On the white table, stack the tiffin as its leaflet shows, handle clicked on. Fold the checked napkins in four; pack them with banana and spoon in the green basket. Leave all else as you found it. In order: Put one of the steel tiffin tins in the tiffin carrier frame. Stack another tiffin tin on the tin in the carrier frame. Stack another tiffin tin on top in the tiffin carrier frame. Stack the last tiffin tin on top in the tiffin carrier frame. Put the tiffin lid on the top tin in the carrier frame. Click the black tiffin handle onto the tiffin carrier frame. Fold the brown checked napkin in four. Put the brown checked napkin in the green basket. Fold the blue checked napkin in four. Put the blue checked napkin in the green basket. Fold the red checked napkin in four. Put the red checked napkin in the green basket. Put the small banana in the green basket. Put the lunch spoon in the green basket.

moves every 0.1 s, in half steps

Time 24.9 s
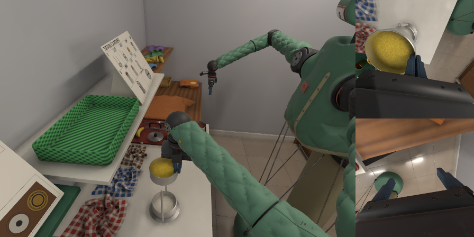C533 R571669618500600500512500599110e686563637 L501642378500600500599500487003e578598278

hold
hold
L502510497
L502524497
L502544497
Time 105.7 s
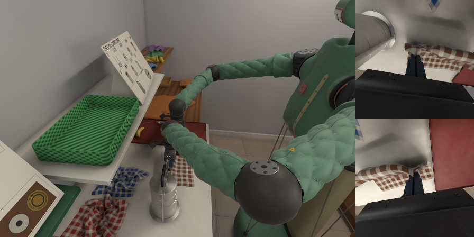C533 R500676466500600500513500599002e567611574 L494676416500600501512499599001e547577309

hold
hold
hold
hold
R505508503 L508508503
R509520504 L512520504
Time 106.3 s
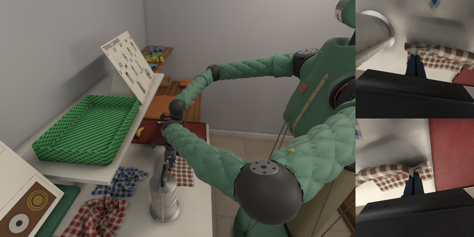C533 R501677467500600500513500599002e568611574 L495677417500600500512499599001e546577309

R514530507 L518530505
R517532507 L524532507
R524532507500498500500 L530530506499498502500
R530528506500496500500 L538528505
R538524505500496500500 L544524504500496500500e497518508
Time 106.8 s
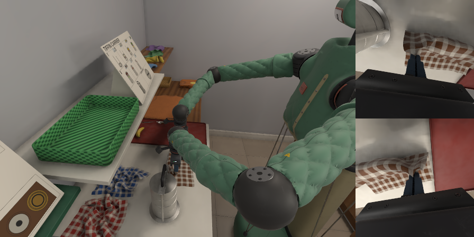C533 R506686468500600500511500599002e570615576 L502686418500600500511500599001e547582309

R542518502500496500500 L547518503500496500500e498516506
R543516501500496500500 L548514501500496500500e499514504
R542514502500496500500 L549514503500496500500e501518503
R544516504500496500500 L549516503500496500500e501518503
R544516504500496500500 L549516503500496500500e501518503
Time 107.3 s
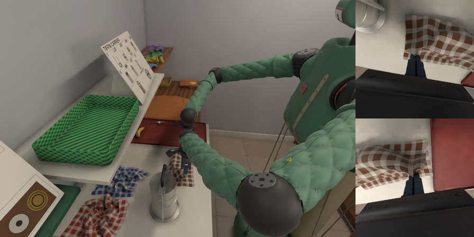C533 R517690468500600500507500600002e574618579 L514691418500600500508500600001e548584308

R539516503500496500500 L545516502500496500500
R533518501498496499500 L538518502500496500500
R520516502 L523516502
R513518502 L513518502
R506520502 L506520502
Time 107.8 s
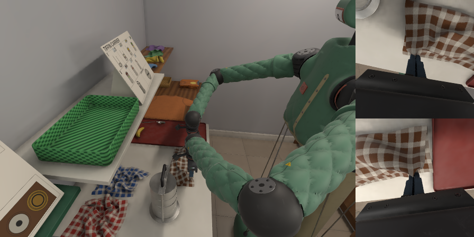C533 R523696469500600500505500600002e577621581 L520696418500600500505500600001e549588307

R503520502 L504520501
R503520502 L503518502
R503518502 L502516501
L502508501
hold
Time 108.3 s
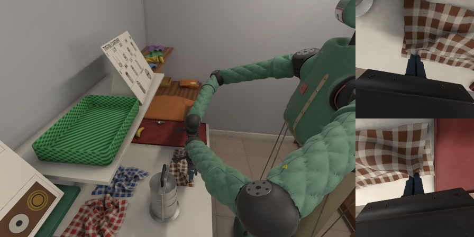C533 R523700469501600500505500600002e578623580 L520700418500600500505500600001e549590308

hold
hold
R503504499 L504504501
R503510499 L504510501
R504514501 L506514499e494508513
R503512502 L504512501
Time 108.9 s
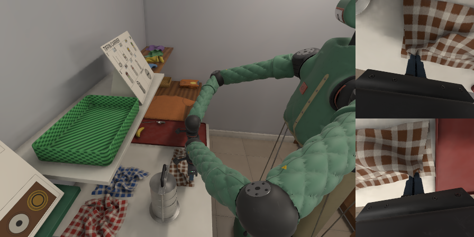C533 R523702469501600500505500600002e578624580 L521702418500600500505500600001e549591308

R503514502 L504512501
R503512502 L507512500
R503506502 L504506501
hold
L502498501
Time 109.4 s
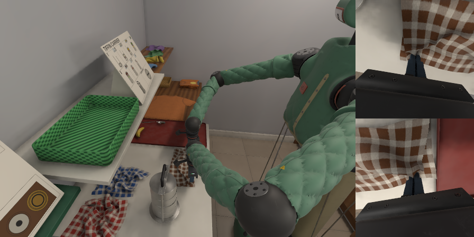C533 R523705469500600500505500600002e578625580 L521705418500600500505500600001e549592309

R503498499
hold
hold
R502498501
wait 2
R502498504502500501510 L501498498500500500510
R503498507502500501509 L501498496500500500508
R503498507 L502498494
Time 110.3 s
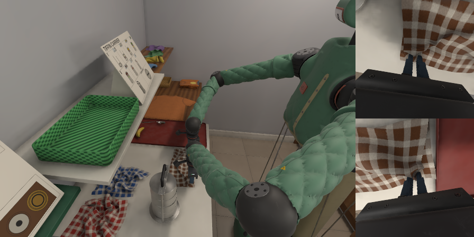C533 R523705470500600501505499600011e578625580 L521705417500600500505500600009e549593308

R503498507500500500506 L503496492500500500504
R503498509 L503496492
R503496509500500500508 L502498494500500500511
R503496509 L502498494
R502498508499500502506 L502498494500500500505
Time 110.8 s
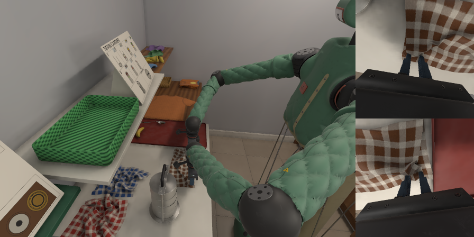C533 R523705471500600501505499600028e579624581 L521705415500600501505499600025e550592307

R502498508 L501496491
R503498507500500500506 L503496492500500500505
R503496507 L502498494
R503498507 L502498494
R503498507
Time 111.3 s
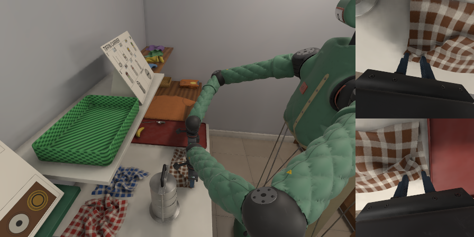C533 R523705473500600500505500600034e580624583 L521705413500600501505499600030e551592305

hold
hold
hold
R503484499 L502484501
R503470499 L502470501
R503458499 L501458503e494482505
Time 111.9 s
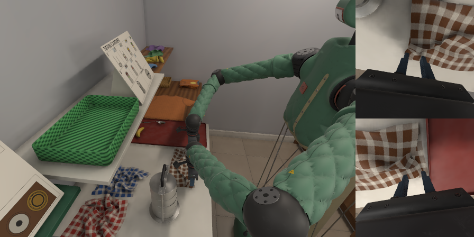C533 R524702473500600500505500600034e580623583 L521702413500600501506499600030e552591304

R504456501 L501456503e493480507
R504464498 L499462504499508502500e490482510
R507478497499500502500 L498476506499518502500
R507488497 L497484508500528500500
R506490499501500503500 L497488508500536500503
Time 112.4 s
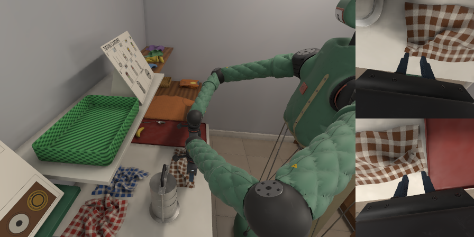C533 R524695472499600500505500600034e580620584 L520695415500600501520499598030e551586304

R507492497501498503500 L497488508500538500500
R508492496499498504503 L494490508500538500500
R506492495499500504500 L494490508500536500500e485492521
R508494496499500504500 L496490509500538500500e484490523
R509494494 L495490511500538500500
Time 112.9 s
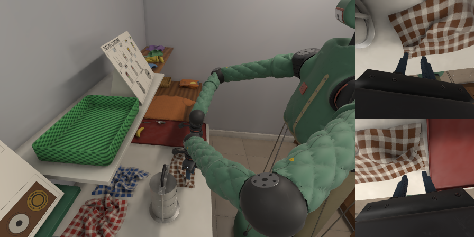C533 R526694471495600500505500600037e580620585 L518693416500600501552499585033e549583306

R509494494501500503500 L495490511500538500504
R507494493501500506500 L496492509499536502500
R507494493 L494492508499538502505
R507494493499498504500 L494492508500538500500
R506494495501498503503 L493492510500538500500e486490520
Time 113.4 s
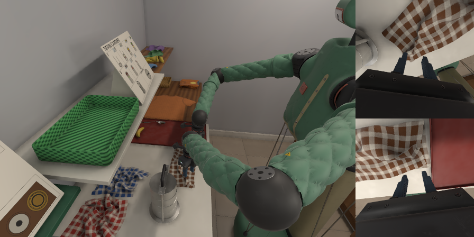C533 R527693469492600500504500600037e579620584 L516692419500600501577500563038e547581309

R506494495501500503500 L495492511500538500500
R505494493499500504500 L494492513500536500500
R506496492 L493494510500538500500
R508496491501498503500 L493494510499538502503
R507494490501500503500 L492494512499538502500
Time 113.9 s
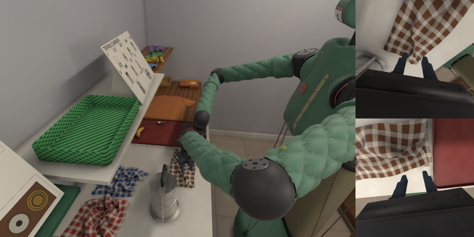C533 R528693467490599500503500600040e579620583 L514691421500600500594500534038e545579312

R505494489499500504500 L491494513500536500500e485494526
R505496489499500504500 L490494515500536500500
R505498489499498504500 L488492514500538500500
R504496488 L487494515500538500500
R504496488501500503500 L487494515500538500500
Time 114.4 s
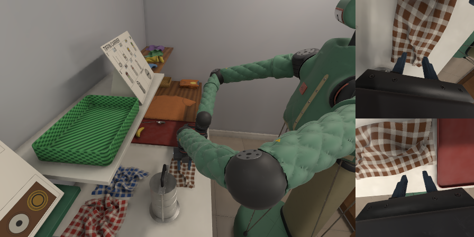C533 R529692464486599500503500600040e578621582 L511690425500600500600500501041e542577316

R504496488502500504500 L490496515500538500500
R504498488501500506500 L488496514500538500500e486500527
R502498487 L488498514499536502500e485496529
R502498487499498504500 L487496515499536502500
R504498488 L489498516500538500500
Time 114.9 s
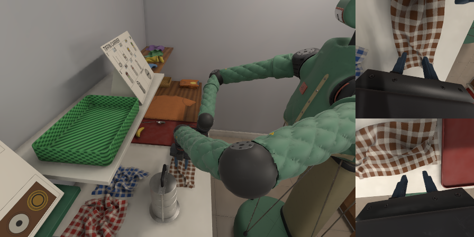C533 R529692460483598500502500600040e576622579 L507690428500600500595500467041e540575321

R504498488499500504500 L488498514500538500500
R501498488 L491500513500538500500
R499498487501500503500 L490498515502538501500
R499496487501498503500 L491498516502538501500e487502530
R501498488499498504500 L491500516500536500500
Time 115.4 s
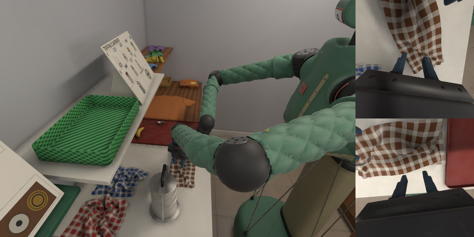C533 R529692457480598500502500600040e575623577 L504690432500600501578500437041e538575325

R500498486 L490500518499538502500
R500498483 L490500518500538500500
R496498481 L489500519500538500500
R495500479 L490502518500536500500
R494500481 L492502519499536502500
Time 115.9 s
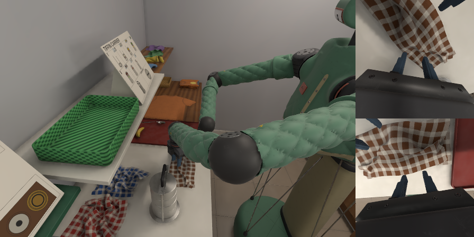C533 R527693452479598500501500600040e572624573 L500691436500600500553500415041e536575330

R495500482 L492502519500538500500e488510531
R495500482 L492504522500538500500e487510537
R494500484 L492504522500536500500e488510535
R494500484 L494504520502536501500e489510529
R493500483 L492502519502538501500e491514528
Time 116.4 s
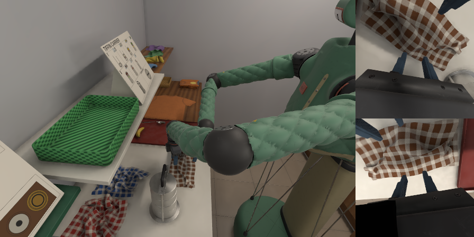C533 R525694447479598500501500600040e570624568 L498693441500600501521501402041e533575336

R494500481 L492504519499536502500e492514526
R494494484 L492500519499532502500
R499500487 L497504515500526500500
R500500493 L499500509500518500500
hold
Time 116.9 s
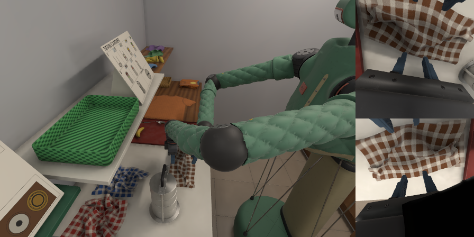C533 R524694444479598500501500600040e568625565 L496694445500600500498500400041e532576340

hold
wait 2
R502496504500506500500 L504496498500496500497
R503496509498512499497 L507496493500490500496
R506496516497520498500 L510496485500480500500
R508498520495526497497 L512496479500474500497
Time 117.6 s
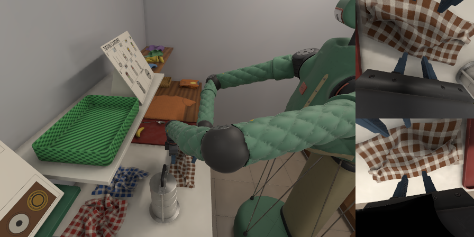C533 R524694446480598501509501600037e569626566 L497694443500600500506500400037e532576338

R507496525496532495500 L513496477500470500500e505504486
R508496527495536494500 L514496476500466500500
R509496528493536495500 L515496474500464500500
R509496528493536495495 L515496474500464500495
R508496527495536497500 L515496474500466500500
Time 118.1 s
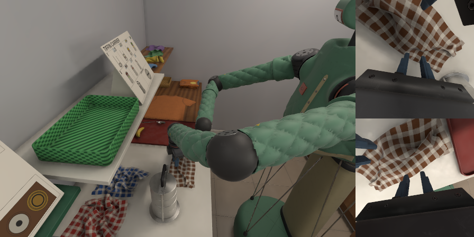C533 R526693452484599501536505593029e574630571 L500694437500600500531500405029e535576332

R506498526495536494497 L517496473500466500500
R506498523495536494500 L515496474500466500500e505506489
R502498526493536495500 L517498473500466500497
R502498526495534497500 L519498476500466500500
R501500527498536496500 L521500473498464499500
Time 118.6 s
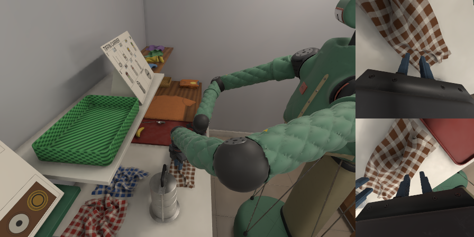C533 R527694459490599500566507574027e580633575 L504694430500600501561501421026e538576324

R497498525498536496500e516520501 L520498475498464499500
R496500524498536496500 L523500474500464500500
R496504527498536496500 L525502474500464500500
R493502524498536496500 L525502474500464500500e509506484
R493502524498536496500 L524500475500464500500e509506484
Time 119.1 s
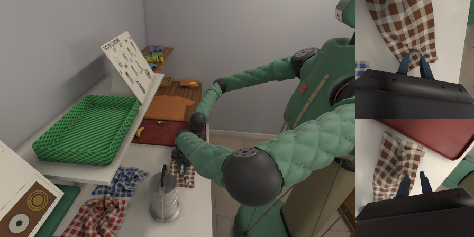C533 R525694465494600501587505549027e584637578 L509694423500600500583500445026e542577317

R490502525498536496500 L523500474500464500500
R490502525498536496500 L525502474500466500500
R491500523498536496500 L524502475500464500500
R493504524498536496500 L524502475500464500500
R491504523498534496500 L523502477498466499500
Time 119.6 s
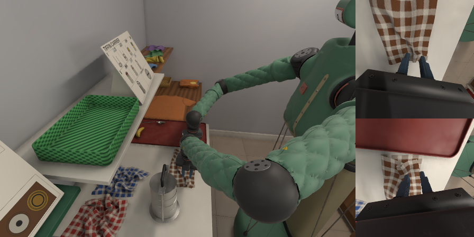C533 R522695471498600500598502518027e588640579 L515695416500600501597500475026e546578310

R495504518499528497500 L518504481498470499500
R496506512499524497500 L516508487500476500500e503508495
R499514509 L511514491
R500518507500504500500 L506518495499496502500
R501514506 L504514498
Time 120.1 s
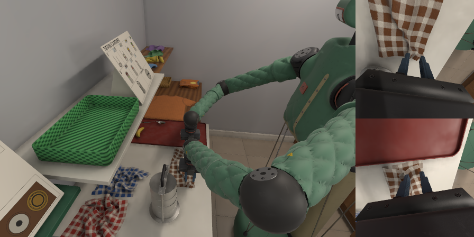C533 R521699474500600500600500502027e590642580 L518699413500600500600500491026e548580307

hold
hold
hold
hold
R501506498 L503506502
R501514498 L504514501
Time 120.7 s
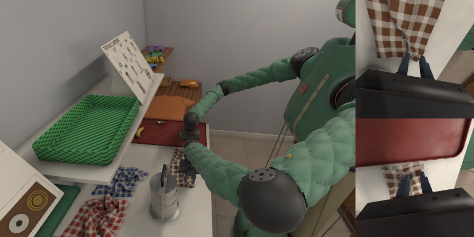C533 R521701474500600500600500502027e590642580 L518701413500600500600500491026e548581307

R501518498 L504518498
R501518498 L504518498
R501514498 L504514501
R503510499 L503510502
R502506501 L502504501
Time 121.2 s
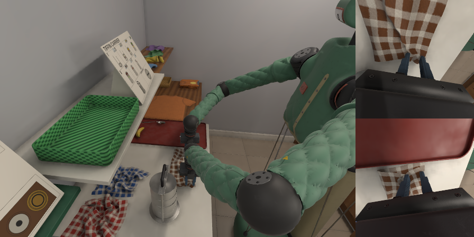C533 R521705474500600500600500502027e591644579 L519705412500600500600500491026e548584308

R502504501 L502504501
R502502501 L502502501
hold
hold
R502500501500500500494 L502502501501500498494
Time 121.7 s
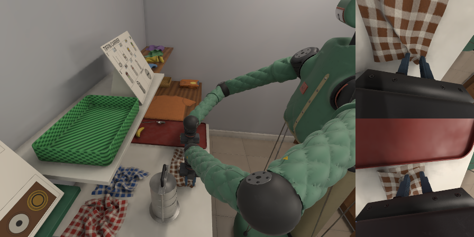C533 R521705474500600500600500502026e591644578 L519705412499600500600501491026e548584308

hold
hold
hold
R504500501500500500496 L504500501498500499496
hold
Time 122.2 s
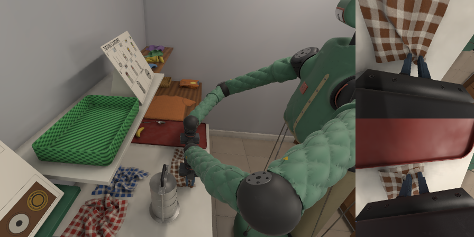C533 R520705474499600500600500502017e591644578 L518705412500600500600500491016e548584308

L504502501500500500500
R503500499498500499495 L503502499500500500495
hold
hold
hold
R503500502500500500495 L504500501500500500496
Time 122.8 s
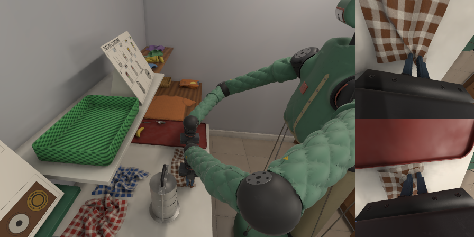C533 R520705474500600500600500502012e591644578 L518705412500600500600500491012e548584308

hold
R502500501500500500503
hold
R502500501500500500495 L503502499500500500495
hold
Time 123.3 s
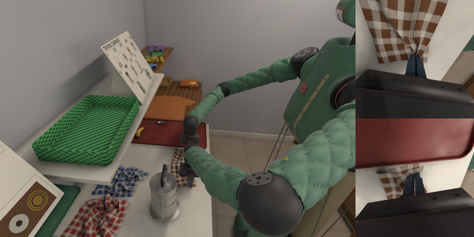C533 R520705474500600500600500502000e591644578 L519705412500600501600501491002e548584308

hold
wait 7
R503500502500500500510 L502502501498500499510
R503500502500500500508 L502502501498500499506
hold
hold
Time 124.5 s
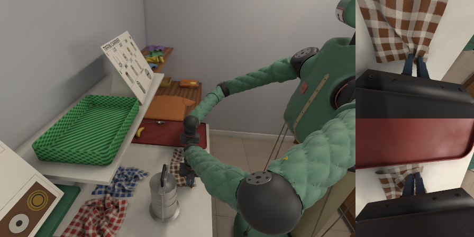C533 R520705474500600500600500502006e591644579 L518705412500600500600500491011e548584308

R503500499
hold
R503500499500500500506 L504500501500498500506
hold
L504502501500500500500
hold
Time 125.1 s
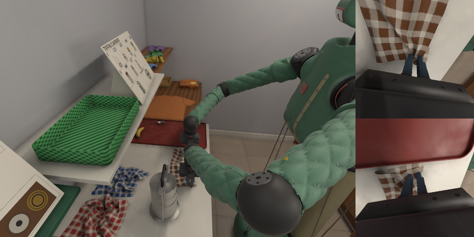C533 R520705473500600500600500502012e591644578 L519705412500600500600500492012e548584308

R503500502500500500507 L503500499500500500506
hold
hold
hold
R502500501500500500506 L502502501498500499506
